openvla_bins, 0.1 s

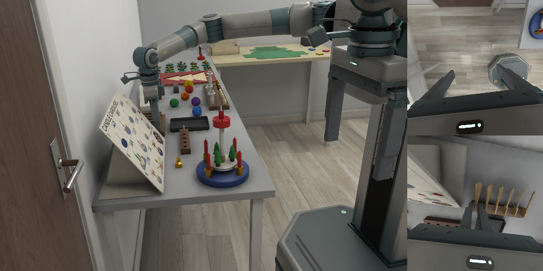R -170 -32 1280, 10 90 43, -9 -42 90, 14. L 254 26 584, 4 91 42, -22 -40 89, 128. Base. Camera 541, -4 -91 -42

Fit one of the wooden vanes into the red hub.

128 128 128 128 129 128 1 128 128 128 128 128 128 255 128 128 128
